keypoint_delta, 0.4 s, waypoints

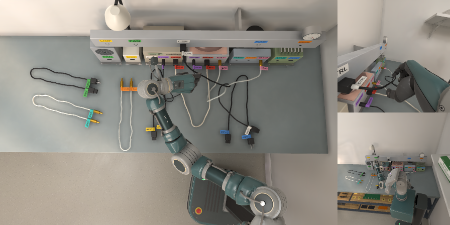R 103 1048 303, 41 78 47, 91 -38 -16, 23, tips 15 20 124, 15 74 125, 7 43 74, -10 40 66, -22 39 59. Base. Camera 2125, 0 99 13, 100 0 0

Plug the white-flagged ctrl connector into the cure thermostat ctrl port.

R557541471525503478521509438t500499500i500499500m500500500r500500500l500500500 B500500500
